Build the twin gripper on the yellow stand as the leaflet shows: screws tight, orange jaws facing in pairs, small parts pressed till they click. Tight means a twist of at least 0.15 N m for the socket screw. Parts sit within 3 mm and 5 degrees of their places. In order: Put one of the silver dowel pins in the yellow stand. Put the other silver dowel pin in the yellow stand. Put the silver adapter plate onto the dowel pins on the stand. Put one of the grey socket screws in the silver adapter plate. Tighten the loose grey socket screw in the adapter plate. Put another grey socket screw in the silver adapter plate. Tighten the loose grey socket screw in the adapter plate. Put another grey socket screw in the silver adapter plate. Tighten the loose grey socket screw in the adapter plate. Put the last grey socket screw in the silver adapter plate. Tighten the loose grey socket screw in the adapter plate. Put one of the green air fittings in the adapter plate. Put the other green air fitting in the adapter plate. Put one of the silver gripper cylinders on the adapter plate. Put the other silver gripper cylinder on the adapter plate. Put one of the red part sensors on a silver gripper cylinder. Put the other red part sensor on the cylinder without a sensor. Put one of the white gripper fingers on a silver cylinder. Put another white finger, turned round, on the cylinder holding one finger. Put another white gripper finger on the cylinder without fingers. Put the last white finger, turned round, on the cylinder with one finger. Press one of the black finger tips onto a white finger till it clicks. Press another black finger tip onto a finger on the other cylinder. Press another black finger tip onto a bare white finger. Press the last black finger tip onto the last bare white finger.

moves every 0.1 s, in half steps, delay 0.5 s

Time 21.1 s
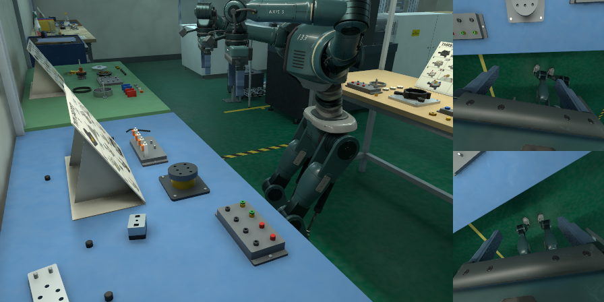C525 R479573602500600500483500599110e499539670 L506567507500600501483500598110e580513493

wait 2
B501503501
B503507502
B505510504
B506513505
B507516505
B509519506
B510521507
B511524508
B512526509
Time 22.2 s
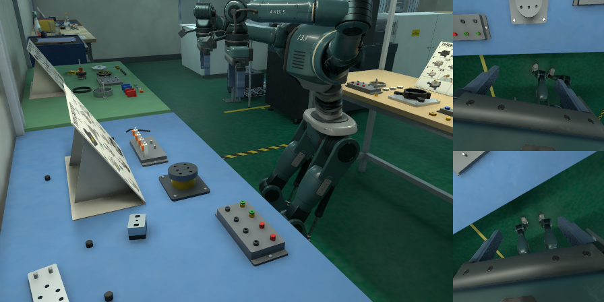C525 R478573597500600500482500598110e498539667 L506567503500600501482500598110e580513490

B514529511
B514531511
B515533511
B516534512
B516536513
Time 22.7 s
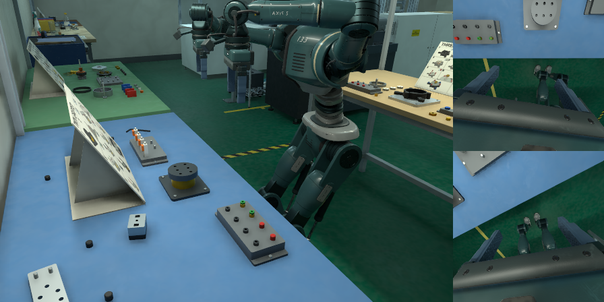C525 R476573584500600500480500598110e494539653 L506567490500600500480500598110e580513478

B517537513
B517538513
B518539513
B518539513
B518539513
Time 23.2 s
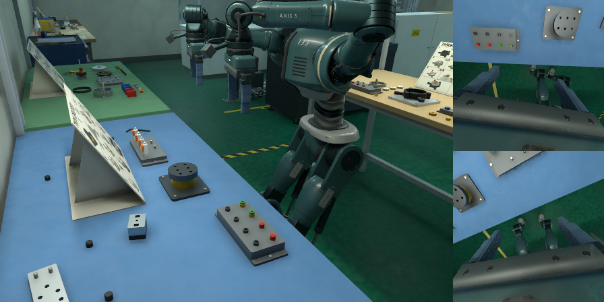C525 R473573558500600500475500597110e488539630 L507567465500600500475500597110e582513459

B518539514
B517538514
B517538513
B517537512
B517536512
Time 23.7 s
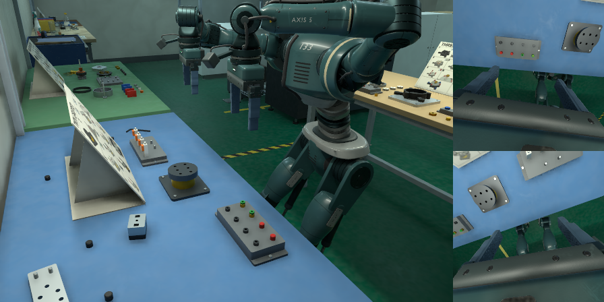C525 R470573529500600500471500596110e482539602 L510567438500600501470500595110e584513436

B516534512
B515533512
B514531511
B513529510
B512527509
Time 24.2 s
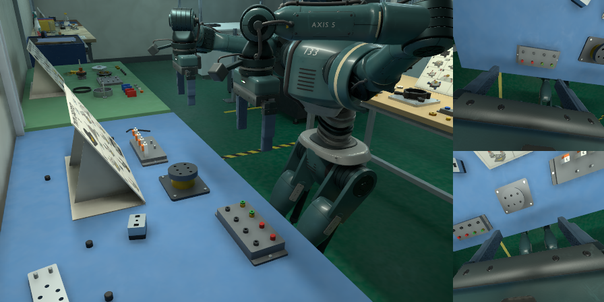C525 R469573500500600501466499594110e477539574 L513567411500600501465499594110e588513413

B511524508
B510522508
B509519507
B508516505
B506512504
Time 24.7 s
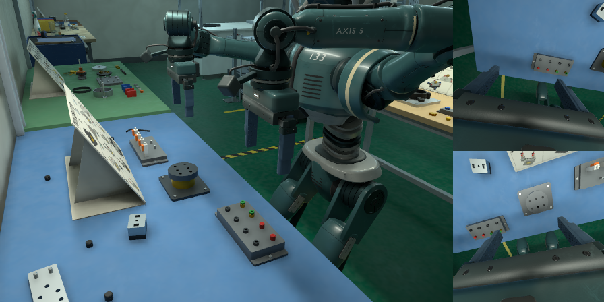C525 R470573476500600501462499592110e475539550 L517567390500600501462499592110e592513394

B504510504
B503507503
hold
hold
hold
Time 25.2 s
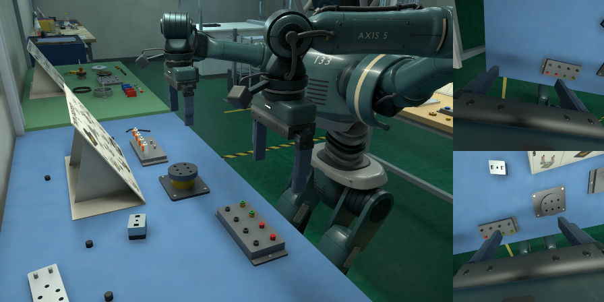C525 R471573462500600501460499591110e474539534 L520567377500600501459499591110e595513381

hold
hold
hold
hold
R494504514500502500460e497492518
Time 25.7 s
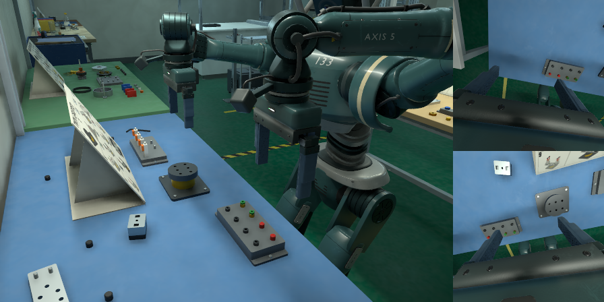C525 R471573458500600500459500591110e473539530 L521567374500600501459500591110e596513378

R488512529500504500460e494484537
R478520552500508500460e492480563
R469526572500512500460e489494576
R462532589500514500460e490512591
R458538596500514500460
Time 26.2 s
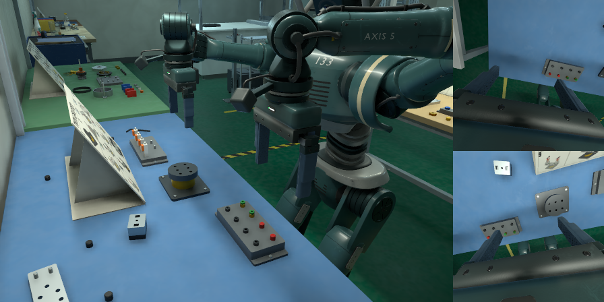C525 R471573459500600500459500591109e473539530 L521567374500600501459500591110e596513378

R457540601500516500460
R457538601499516498463
R457538601500516500500
R457538601502516499500
R457538601502514499500
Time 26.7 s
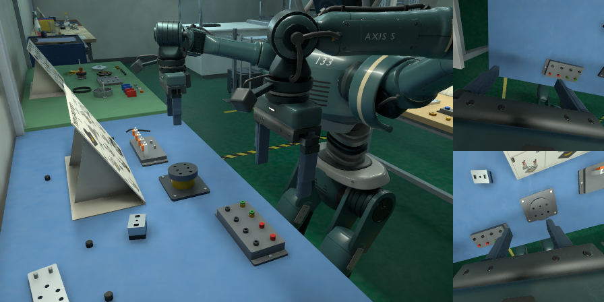C525 R463580477499600500468500595064e471538547 L521567374500600501459499591110e596513378

R456538599500514500500
R458538598500516500500
R457538601500516500500e535508567
R456538599500516500500
R455538601500516500500
